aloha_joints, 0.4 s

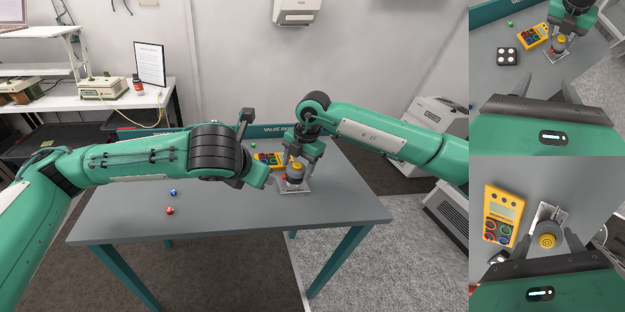R joints 84 42 -79 100 -93 97 -70, 598 -205 75, -1 1 -100, -79 -61 0, 72. L joints 80 20 -71 127 53 -88 -120, 486 -62 169, 52 -43 -74, -64 -77 0, 64. Torso joints 561. Camera 141 -2 512, 77 -1 -64, -1 -100 0
[1.390, 0.355, -1.237, 2.220, 0.929, -1.541, -2.096, 0.58, 1.464, 0.735, -1.386, 1.745, -1.624, 1.690, -1.229, 0.65, 0.561]

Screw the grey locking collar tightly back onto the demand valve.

[1.389, 0.356, -1.237, 2.220, 0.928, -1.541, -2.096, 0.58, 1.466, 0.736, -1.389, 1.749, -1.626, 1.687, -1.640, 0.44, 0.561]
